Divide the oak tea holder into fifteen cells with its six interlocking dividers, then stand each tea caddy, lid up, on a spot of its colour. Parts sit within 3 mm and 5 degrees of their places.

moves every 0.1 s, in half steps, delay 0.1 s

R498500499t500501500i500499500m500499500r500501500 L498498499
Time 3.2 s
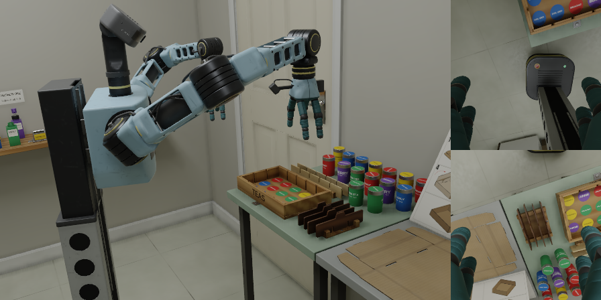C518 R546580535500600500483500599112t519434631i519566631m481566631r481434631e491537483 L484587628500600500517500401112t519566631i519434631m481434631r481566631e431546682

R497500490500498500500t500512500i500488500m500488500r500512500
R496500480500492500500
R496498463500484500500t500511500i500489500m500489500r500511500
R498498446500478500500t500510499i500490499m500490499r500510499 L497500497
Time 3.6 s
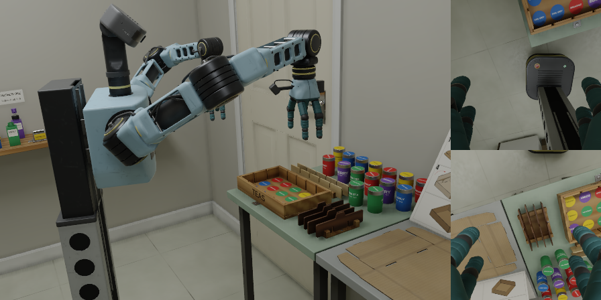C518 R546580534500600500481500598098t519444632i519557632m481557632r481443632e491537482 L484587629500600500517500401112t519566631i519434631m481434631r481566631e431546682

R498498434500474500500t500511500i500490500m500490500r500510500
R498500425500470500500t500511500i500489500m500489500r500511500
R499498423500468500500t500512500i500489500m500489500r500511500
R499500423500468500500t500512500i500489500m500489500r500511500
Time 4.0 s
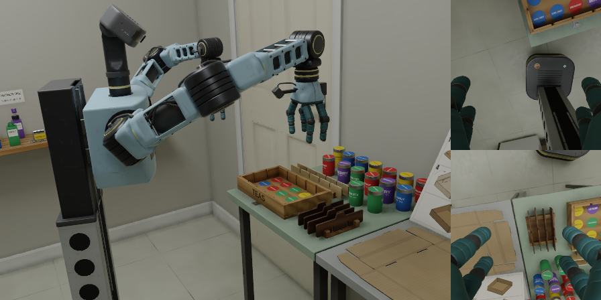C518 R546580523501600500465500594071t519458631i519544631m481544631r481456631e489539475 L484587628500600500517500401112t519566631i519434631m481434631r481566631e431546682

R498498427500470500500t500512500i500489500m500489500r500511500
R496500431500472500500t500512500i500489500m500489500r500511500
R497498442498476499500t500512500i500488500m500488500r500512500
R497500454498482499500t500512500i500488500m500488500r500512500
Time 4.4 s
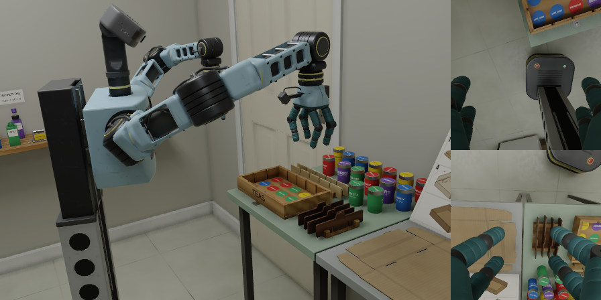C518 R546580510500600501449499586043t519472631i519532632m481532632r481468632e486542467 L484587628500600500517500401112t519566631i519434631m481434631r481566631e431546682

R499500472t500511500i500487500m500487500r500513500
R498500487500494500500t500506500i500487500m500487500r500513500
Rt500504500i500494500m500494500r500506500
Ri500498499m500498499r500502499
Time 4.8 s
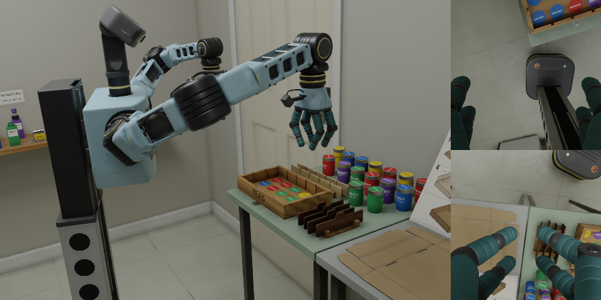C518 R546580505501600501443500582017t519484631i519518632m481518632r481482632e484543464 L484587628500600500517500401112t519566631i519434631m481434631r481566631e431546682

Rt500506498i500493497m500493497r500507497
Rt500501500i500498500m500498500r500502500
hold
Ri500501501m500501501r500499501
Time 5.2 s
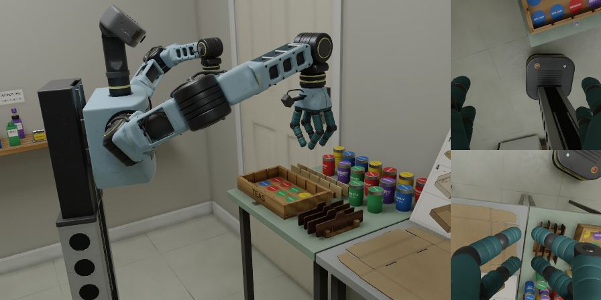C518 R546580505501600501443500582011t519487631i519514631m481514631r481486631e484543464 L484587628500600500517500401112t519566631i519434631m481434631r481566631e431546682

R496498501
hold
hold
R496498499
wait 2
B500500501
B500500505
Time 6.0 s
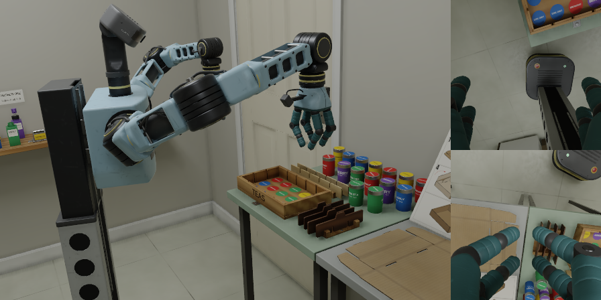C518 R546580505501600500443500582012t519486631i519515631m481515631r481485631e484543464 L484587628500600500517500401112t519566631i519434631m481434631r481566631e431546682

B500500514
B500500525
B500500535
B500500544
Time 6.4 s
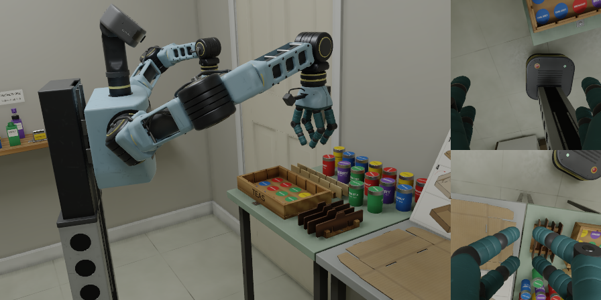C518 R548580510500600501440500580012t519486631i519515631m481515631r481485631e487543467 L482587631500600500521500402112t519566631i519434631m481434631r481566631e427546682

B500500552
B500500560
B500499567
B501499573
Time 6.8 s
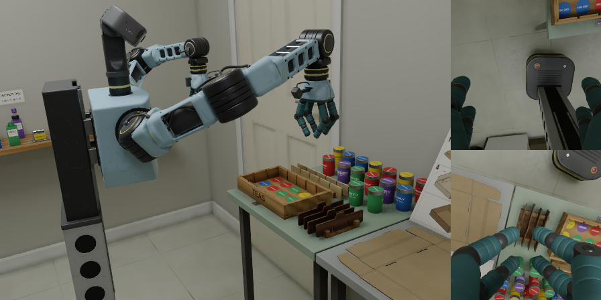C518 R553580531500600501429500570012t519486631i519515631m481515631r481485631e500543479 L471587641500600500534500406112t519566631i519434631m481434631r481566631e409546684

B501500578
B500500582
B500500584
B500499585
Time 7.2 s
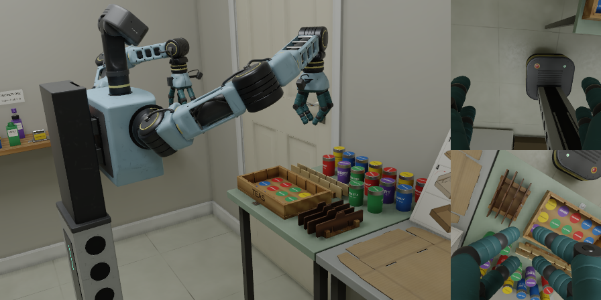C518 R557580563500600501415500553012t519486631i519515631m481515631r481485631e515543501 L452587652500600500554500416112t519566631i519434631m481434631r481566631e382546681

B501500585
B500500585
B500500582
B500499578
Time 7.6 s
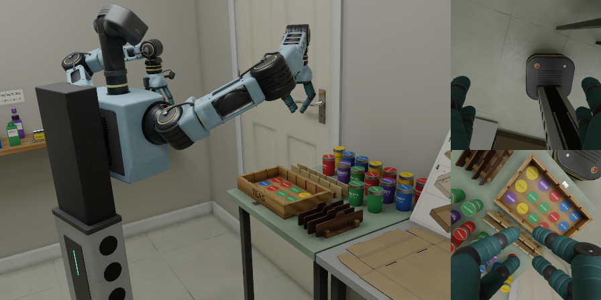C518 R551580599500600501405500531012t519486631i519515631m481515631r481485631e526543528 L428587660500600500573500432112t519566631i519434631m481434631r481566631e353546671

B501499573
B500500567
B500500560
B500500553
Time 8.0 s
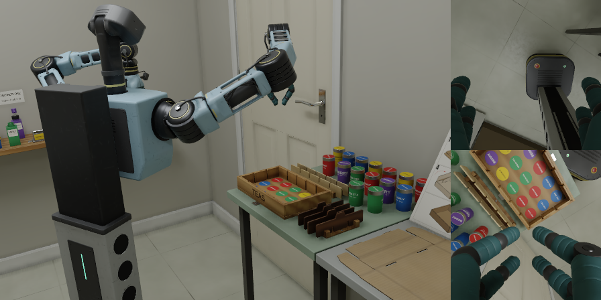C518 R540580628500600501401500510012t519486631i519515631m481515631r481485631e530543554 L406587661500600500586500449112t519566631i519434631m481434631r481566631e331546656

B500500545
B500500535
B500500525
B500500515
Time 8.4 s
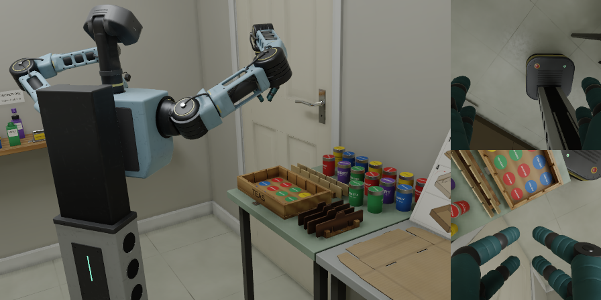C518 R529580645500600501400500497012t519486631i519515631m481515631r481485631e530543570 L392587660500600500592500460112t519566631i519434631m481434631r481566631e318546645

hold
hold
hold
hold
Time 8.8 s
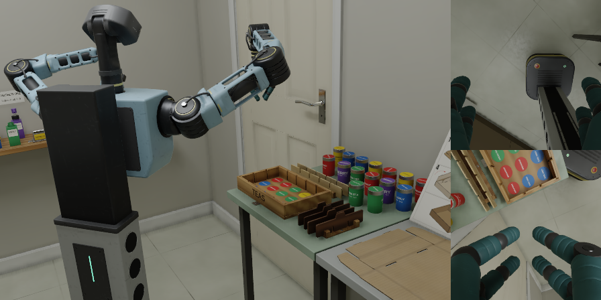C518 R527580648500600501400500494012t519486631i519515631m481515631r481485631e529543573 L390587660500600500593500463112t519566631i519434631m481434631r481566631e316546642

hold
R501502498
R518522498501494503500
R553568493502484505500
R603628479506470508500e539578467
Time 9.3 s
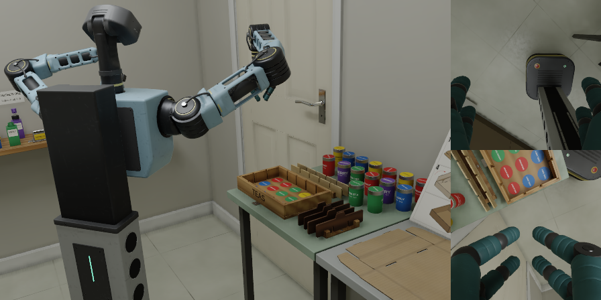C518 R527581648500600501400500493012t519486631i519515631m481515631r481485631e530544573 L390587660500600500593500463112t519566631i519434631m481434631r481566631e316546642

R647682449506460506500e549608445
R671716411506454502500e547620421
R670714377502454494500e533604406
R643682363497458490500e519580409
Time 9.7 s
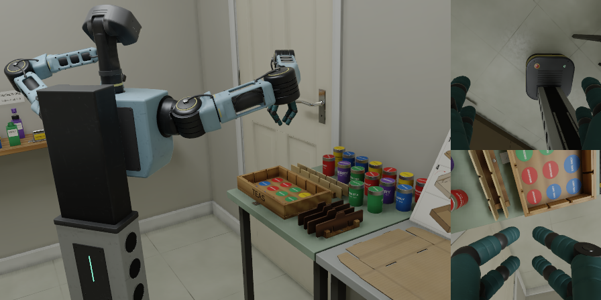C518 R549607642495600503404496473012t519486631i519515631m481515631r481485631e537559565 L390587660500600500593500463112t519566631i519434631m481434631r481566631e316546642

R599624386496470488500
R552566429496482492500
hold
R503504492499498497500
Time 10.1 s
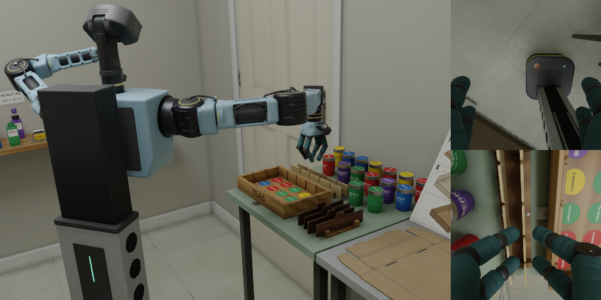C518 R569633622499600501411499454012t519486631i519515631m481515631r481485631e539570552 L390587659500600500593500463112t519566631i519434631m481434631r481566631e316546642

hold
hold
hold
hold
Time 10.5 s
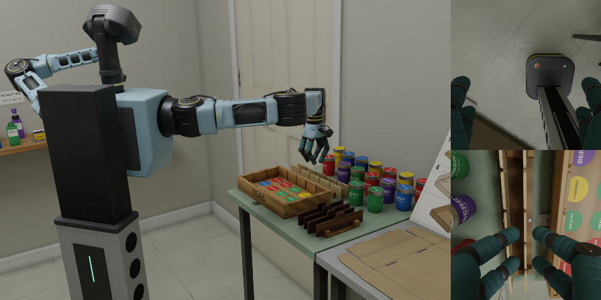C518 R569634621500600500411500453012t519486631i519515631m481515631r481485631e539570551 L390587660500600500593500463112t519566631i519434631m481434631r481566631e316546642

hold
R496498501
hold
hold
hold
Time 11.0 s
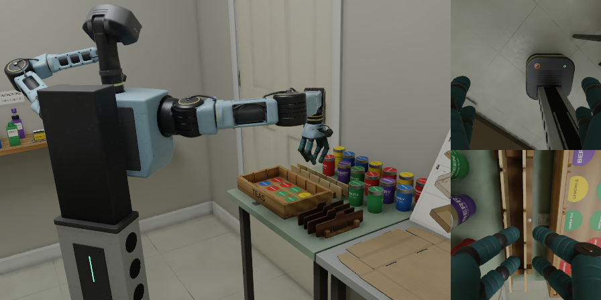C518 R569633621500600500411500454012t519486631i519515631m481515631r481485631e539570551 L390587659500600500593500463112t519566631i519434631m481434631r481566631e316546642

R501542498
R503580499501500498500
R503592499
R501570498
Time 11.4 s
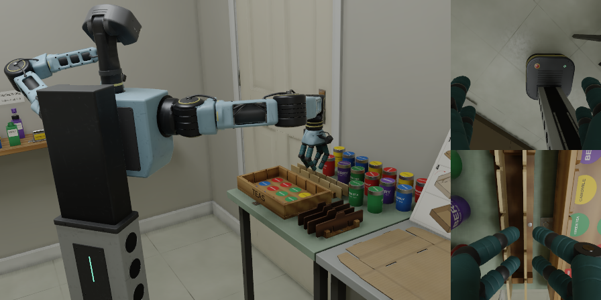C518 R569642621500600500411500454012t519486631i519515631m481515631r481485631e539571552 L390587659500600500593500463112t519566631i519434631m481434631r481566631e316546642

R499540497
R499522497t500506500i500495500m500495500r500505500
hold
R498504499t500506500i500495500m500495500r500505500
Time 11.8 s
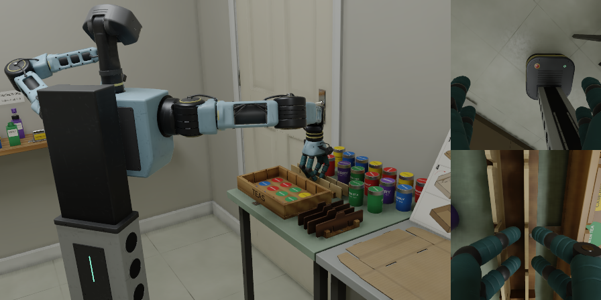C518 R570649621500600500411500453008t519489631i519513631m481513631r481487631e539574554 L390587659500600500593500463112t519566631i519434631m481434631r481566631e316546642

Rt500506500i500495500m500495500r500505500
Rt500503500i500495500m500495500r500505500
Rt500500499i500499500m500499500r500505500
Rt500509495i500487494m500487494r500511494
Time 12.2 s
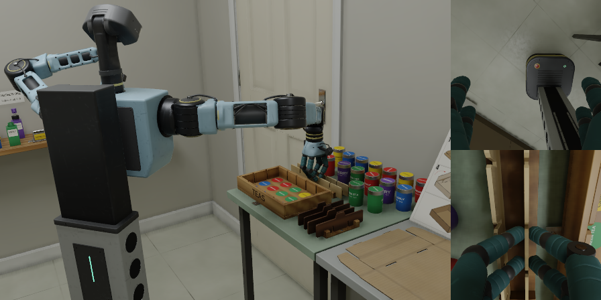C518 R570650621501600500411501453001t519492632i519509632m481509632r481492632e539574554 L390587659500600500593500463112t519566631i519434631m481434631r481566631e316546642

Rt500518490i500476486m500476486r500522486
Rt500523487i500468478m500468478r500530479
Rr500529480
R499482497t500521488i500469479r500528481
R499456497
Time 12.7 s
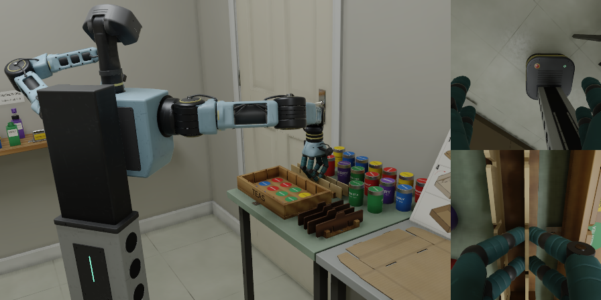C518 R570650621500600500412500453000t519494631i519508631m481508631r481494630e539574554 L390587659500600500593500463112t519566631i519434631m481434631r481566631e316546642

R491422495m500470480
R480392491
R455392476
R425416459498500499500
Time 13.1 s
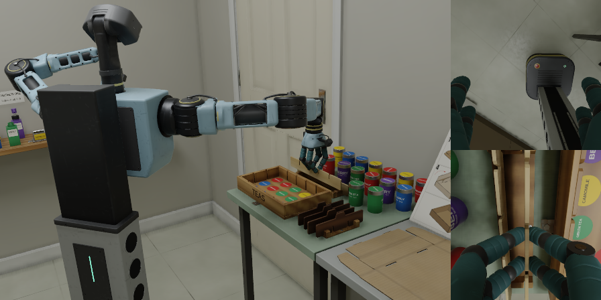C518 R569639621501600500411501454000t519494631i519508631m481508631r481494630e539572551 L390587659500600500593500463112t519566631i519434631m481434631r481566631e316546642

R399452444
R383478436496500501500
R376496431496500501500
R373506433496500501500
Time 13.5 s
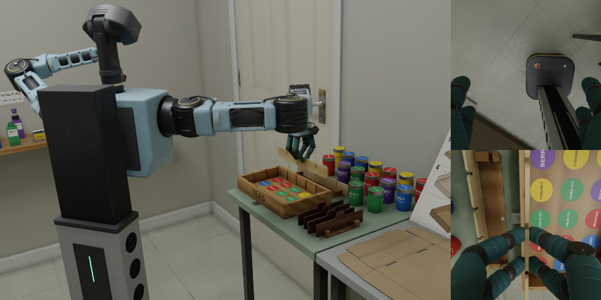C518 R554628613502600500411502454000t519494631i519508631m481508631r481494630e537571538 L390587659500600500593500463112t519566631i519434631m481434631r481566631e316546642

R389522440
R416544456
R449550471497500501500
hold
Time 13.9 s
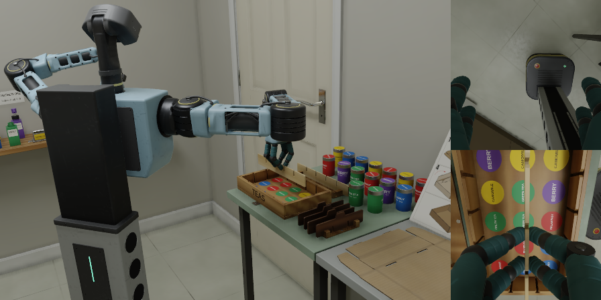C518 R535631603503600499411502454000t519494631i519508631m481508631r481494630e534573527 L390587659500600500593500463112t519566631i519434631m481434631r481566631e316546642

R491514495
hold
R497500497499498502500
hold
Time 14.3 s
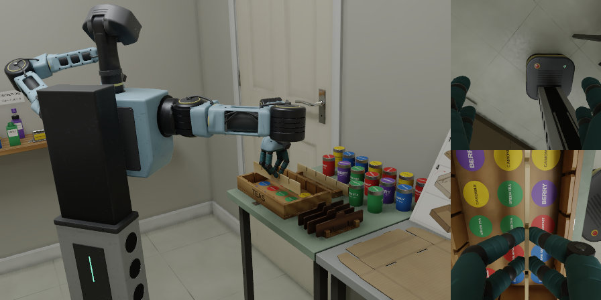C518 R532636601502600498411501454000t519494630i519508631m481508631r481494630e534573527 L390587660500600500593500463112t519566631i519434631m481434631r481566631e316546642

R499498497
hold
R500502500
R497512501498500499500
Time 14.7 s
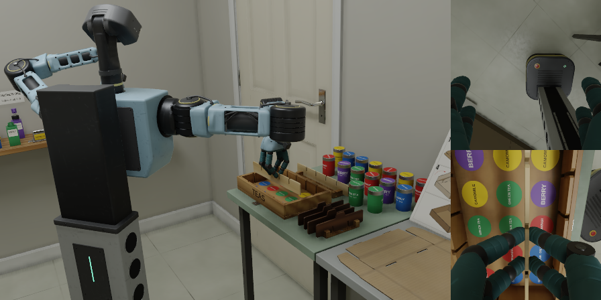C518 R532636601502600497412500453000t519494630i519508631m481508631r481494630e534573527 L390587659500600500593500463112t519566631i519434631m481434631r481566631e316546642

R497518501
R497518501
R497514501
R494508504
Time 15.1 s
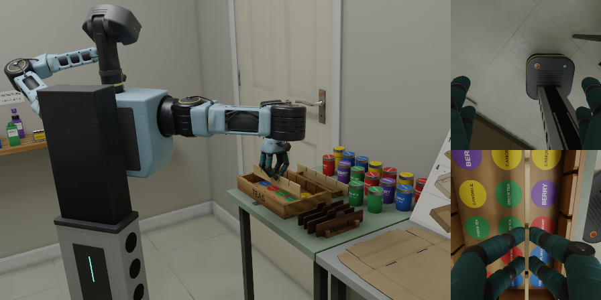C518 R532638602502600496412500453000t519494631i519508631m481508631r481494630e534573528 L390587659500600500593500463112t519566631i519434631m481434631r481566631e316546642

R494506504
R497506503
R498510499502500501500
R499512497504500501500
